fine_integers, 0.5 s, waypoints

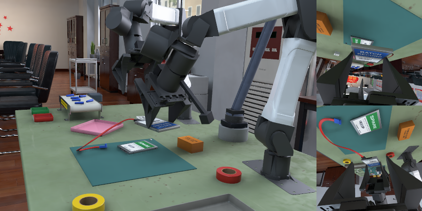R 353 12 173, -6 53 -84, -98 -18 -4, 75. L 327 182 117, 21 -57 -79, 94 35 0, 69. Camera 567 893 309, -30 -93 -19, -95 30 4
35284,1196,17330,-20773,17138,5601,7500,32667,18192,11720,14617,21027,-4953,6885

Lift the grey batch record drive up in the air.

36816,5932,16526,-20100,16886,7279,7500,32709,17730,12656,16142,20109,-5420,5884
